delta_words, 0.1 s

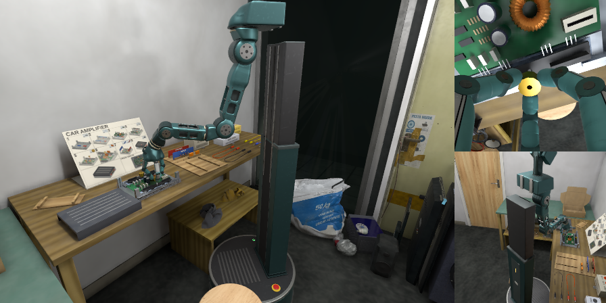R -343 514 1017, 0 100 0, 100 0 -1, 20, tips 0 -19 152, 15 9 152, -16 9 152. Base. Camera 1422, 0 35 94, 100 0 0

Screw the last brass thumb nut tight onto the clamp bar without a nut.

R left 1 down 2 away 1 tipleft 1 close 15t500507497i490493495m510494495 B500500500
